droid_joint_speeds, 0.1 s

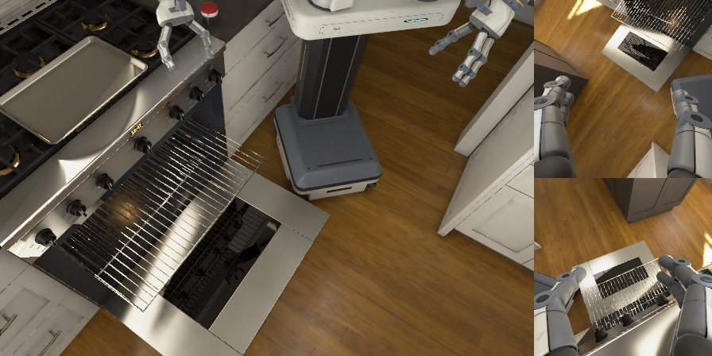R joints 77 101 125 45 -98 -4, 337 -651 1137, 68 17 -71, 37 -92 13, 94, tips 0 -58 146, 12 53 147, -12 53 147. L joints -13 115 124 31 -96 7, 570 -74 1242, 16 -55 -82, -94 16 -29, 126, tips 0 75 145, 12 -74 147, -12 -74 147. Torso joints 700. Camera 1125 -637 1805, -50 14 -85, 21 98 4

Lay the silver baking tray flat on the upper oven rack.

[-0.03, 0.14, 0.108, -0.53, 0.30, 0.86, 0.38, 0.000, 0.028, 0.002, 0.000, -0.024, 0.001, 0.000, -0.024, 0.001, 0.00, 0.00, 0.000, 0.00, 0.00, 0.00, 0.00, 0.000, 0.000, 0.000, 0.000, 0.000, 0.000, 0.000, 0.000, 0.000, 0.000]
